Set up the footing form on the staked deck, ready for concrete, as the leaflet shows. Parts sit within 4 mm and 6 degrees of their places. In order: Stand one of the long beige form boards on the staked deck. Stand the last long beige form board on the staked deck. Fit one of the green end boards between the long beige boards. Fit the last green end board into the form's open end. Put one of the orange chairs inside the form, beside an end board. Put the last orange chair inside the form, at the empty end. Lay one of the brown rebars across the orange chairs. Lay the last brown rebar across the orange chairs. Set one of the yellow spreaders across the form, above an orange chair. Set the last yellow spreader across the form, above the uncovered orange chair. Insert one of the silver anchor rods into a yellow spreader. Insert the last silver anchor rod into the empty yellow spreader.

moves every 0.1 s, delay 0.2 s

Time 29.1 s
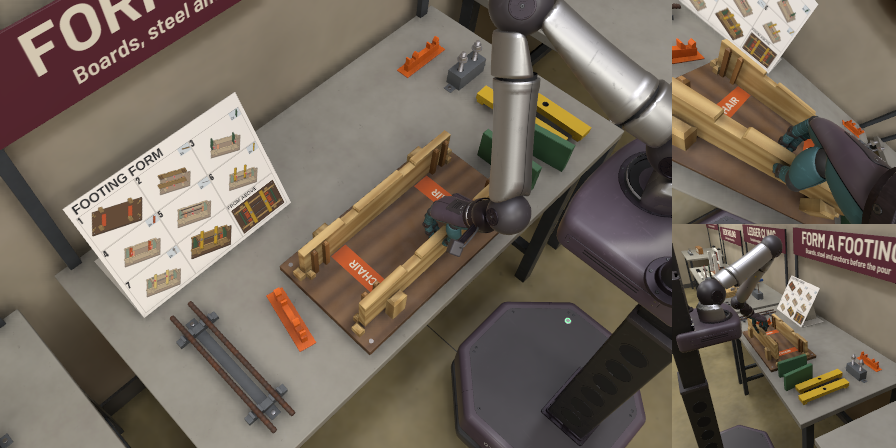C558 R551805431500600500433500574013t516534624i525562625m507562625r490543556l478542551e571683465

R502515500
hold
hold
hold
hold
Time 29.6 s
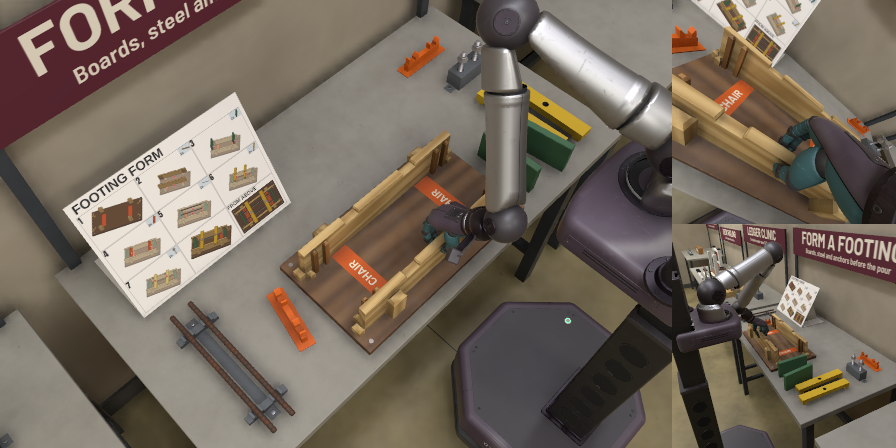C558 R551812431500600500432500574013t516534624i525562625m507562625r490543556l478542551e568690465

R502500499t504522491i497488496m499488495
Rt501508498i499496499m500496499
Rt500499500i500501500m500501500
R501499500500501500500t500497500i501503500m500503500
Rt500495500i500504500m500504500
R501500500t500491500i500507499m499507499r500498504l501498503
Rt500493501i499505500m499505500r500499503l500499503
Rt500496500i499502500m499502500r500498507l500499504
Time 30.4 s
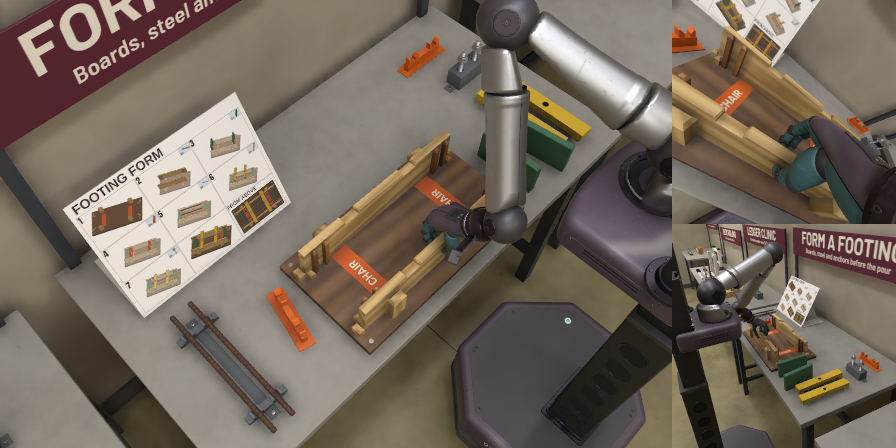C558 R551812431500600500433500574022t515530624i525566625m507566626r490543556l478542551e568691465

Rt500499500l500499502
Rm500499500r500500504l501498504
Rr500500502l501499504
Rr500500502l501499503
R501497500l500500502
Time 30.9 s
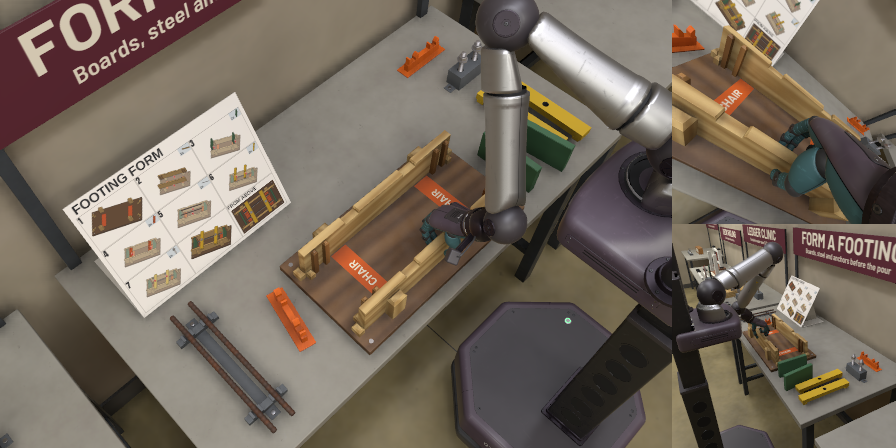C558 R551812431500600500433500574030t515524624i524569625m506570625r490541564l479539557e567691465

R501487500r500500501
R502474501e513477503
R507465507500505500500
R514462516500511500500
R520469524500517500500
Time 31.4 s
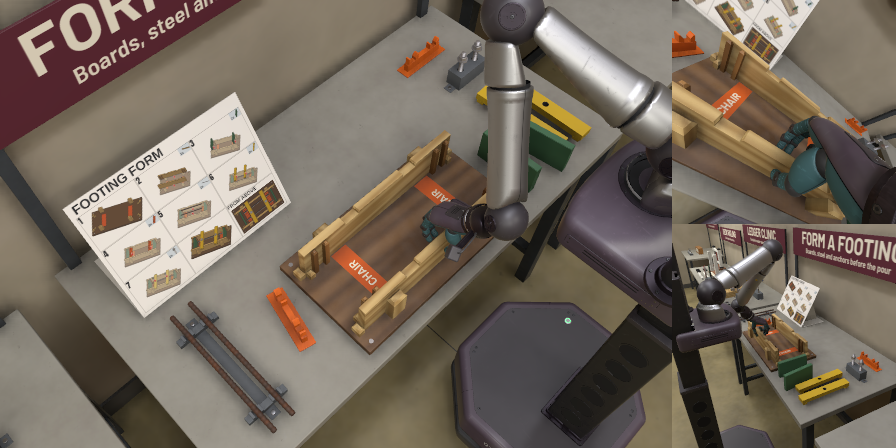C558 R551808431500600500433500575030t515524624i524569625m506570625r490541566l479539560e569688465

R524479530500521500500
R526489533500523500500
R527494534500524500500t500499500i500501500m500501500e519494517
R527497534501524500500e517497518
R527498534501525500500
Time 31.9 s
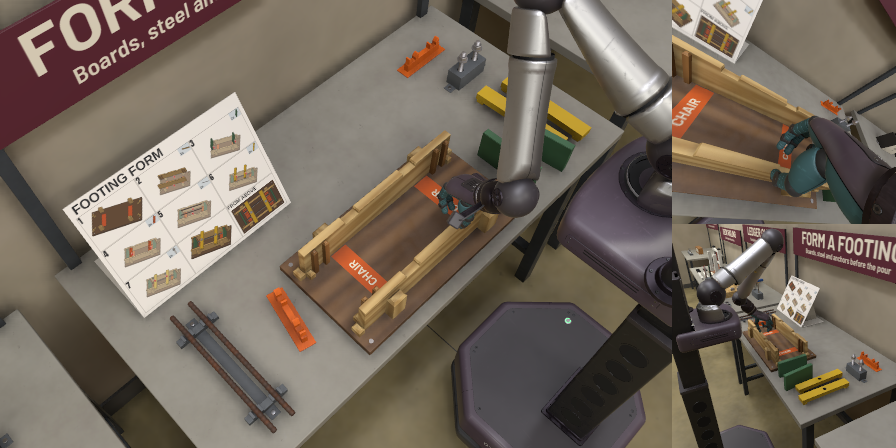C558 R559798442500600500454500589030t515524624i524569625m506570625r490541566l479539560e579676469

R527499534501525500500
R527499534500525500500
R528499534500524500500
R527499534500524500500
R527499534500524500500e526496518
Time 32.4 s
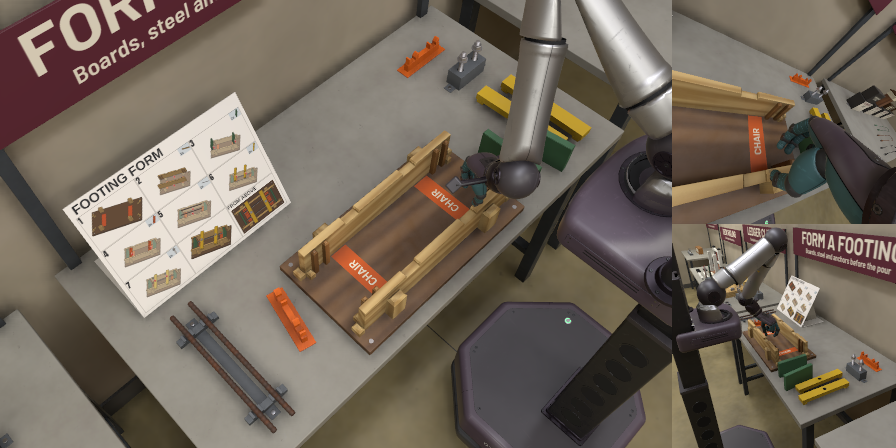C558 R570797456500600500488500599032t515523624i524570625m506570625r490541566l479539560e586674477

R527500534500525500500
R527500534500524500500
R527500534501524500500
R527501534501524500500
R527501534500525500500
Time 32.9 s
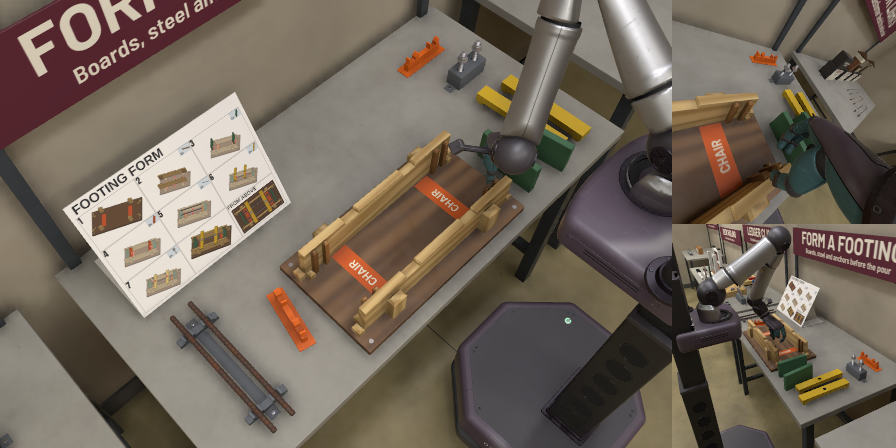C558 R581797470500600500522500597032t515523624i524570625m506570625r490541566l479539560e597672484

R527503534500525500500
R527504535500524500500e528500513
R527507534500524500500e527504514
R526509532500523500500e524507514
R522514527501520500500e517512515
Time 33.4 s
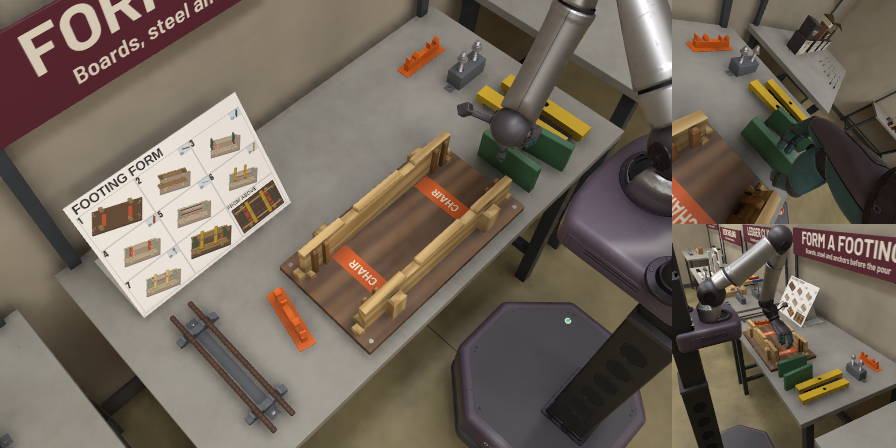C558 R591799484500600500554500584032t515523624i524570625m506570625r490541566l479539560e608671488

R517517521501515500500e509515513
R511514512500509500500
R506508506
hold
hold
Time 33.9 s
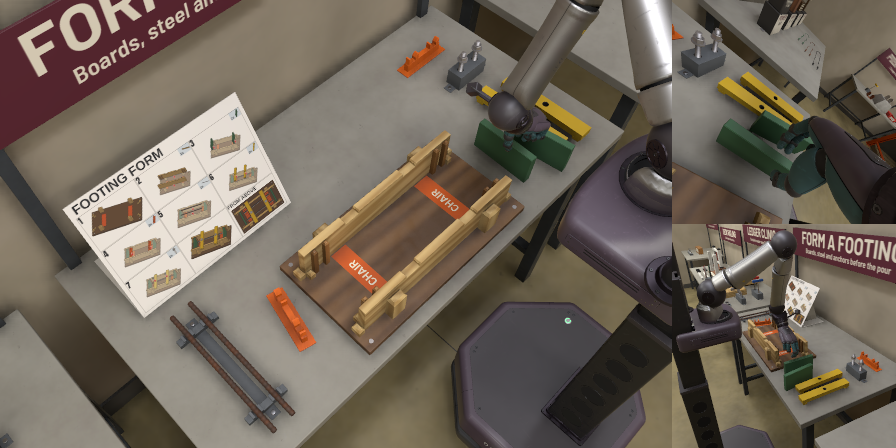C558 R599804493500600500572500569032t515523624i524570625m506570625r490541566l479539560e615675494

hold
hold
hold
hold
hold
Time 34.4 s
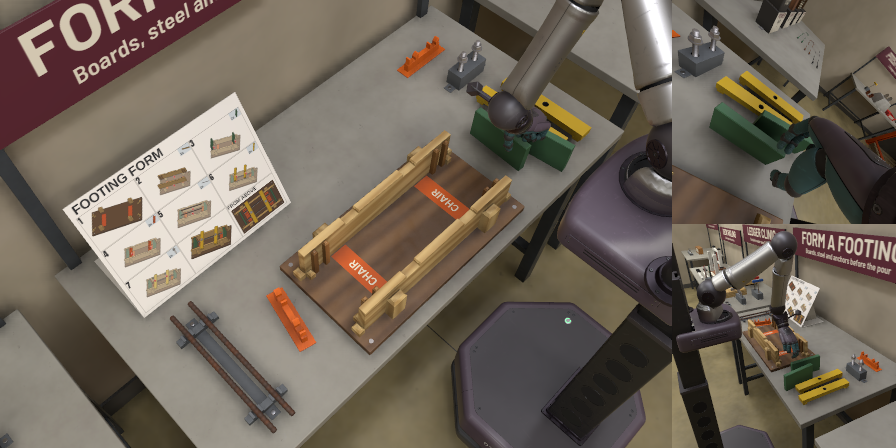C558 R599805494500600500573500569032t515523624i524570625m506570625r490541566l479539560e615675494

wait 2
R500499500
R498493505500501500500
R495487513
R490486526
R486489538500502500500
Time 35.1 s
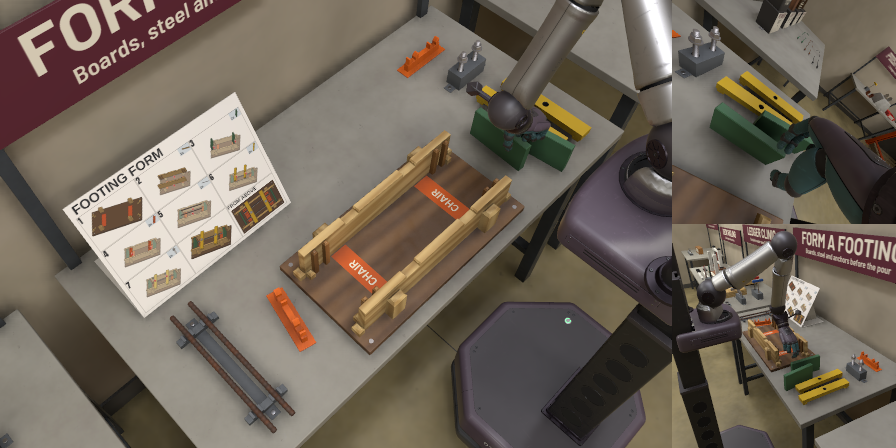C558 R599804494500600500573500569032t515523624i524570625m506570625r490541566l479539560e615675494

R482495546
R482501548501503501500
R485509540
R489514529
R494512516
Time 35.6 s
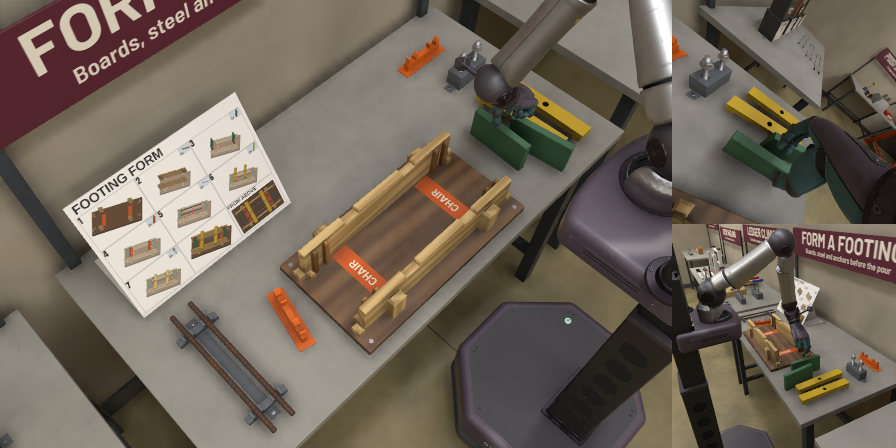C558 R593801509500600500574500567032t515523624i524570625m506570625r490541566l479539560e618673494

R498507507500500500500
R500502502
hold
hold
R500508499
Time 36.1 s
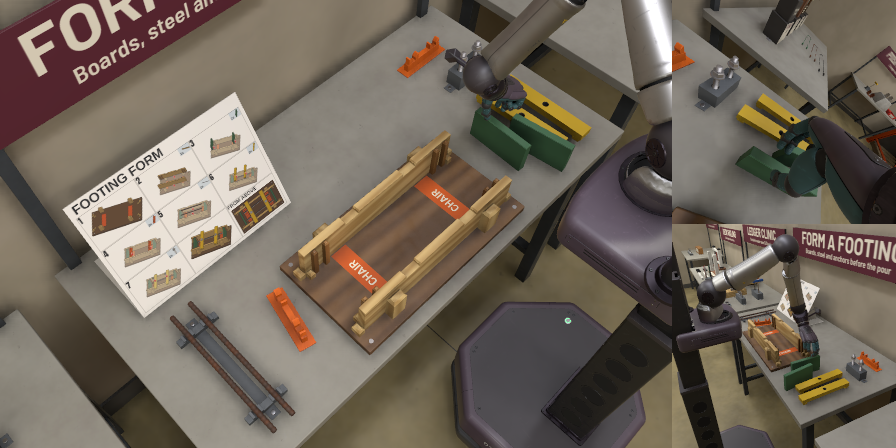C558 R590805516500600500575500566032t515523624i524570625m506570625r490541566l479539560e617678496

R500516499
R500523499
R501524499e494522509
R501521499
R502517499
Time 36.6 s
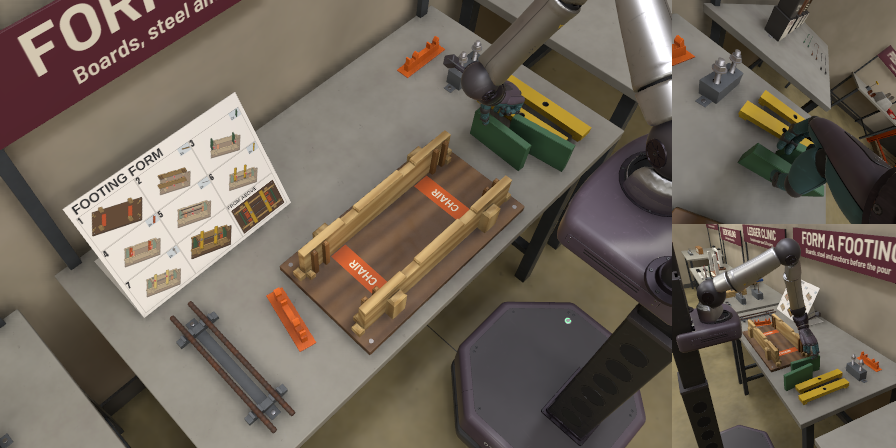C558 R589810516500600500575500566032t515523624i524570625m506570625r490541566l479539560e615682498

R501511499
hold
hold
Rt500505500i500494500m500494500
Rt500511500i500488500m500488500
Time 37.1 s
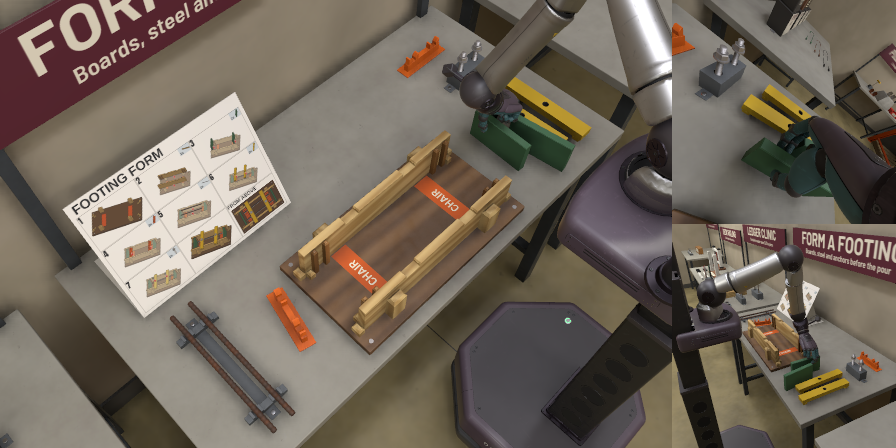C558 R590816516500600500575500566032t515523624i524570625m506570625r490541566l479539560e614687500

Rt500511500
Rt501509498i499496499m500495498l500500499
Rt502522492i498491496m499491495r500500497l500500498
Rt504535483i497484493m499485491l501500497
Rt504535482i497482492m499482490r500500497
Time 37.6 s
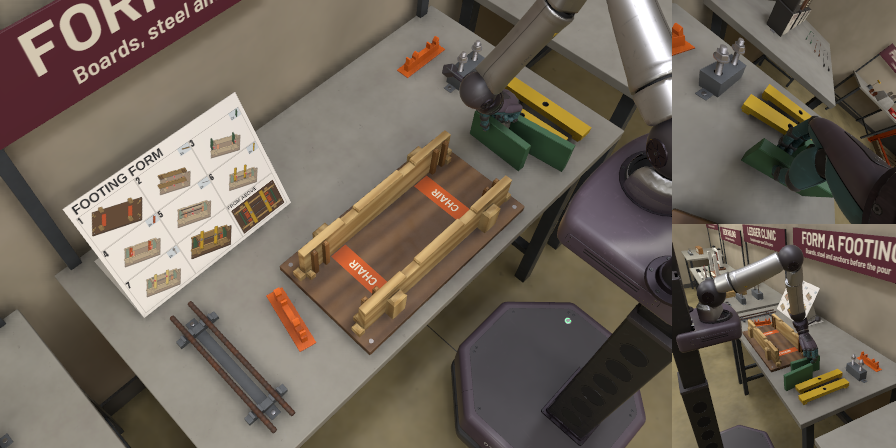C558 R590816516500600500575500566016t515531624i524562625m506562625r490541565l478539559e614687500

Rt505535482i497480492m499481490r500500497l501501497
hold
Rr500500497l500500498
Rt504535483m502482491r500500497l500500498
hold
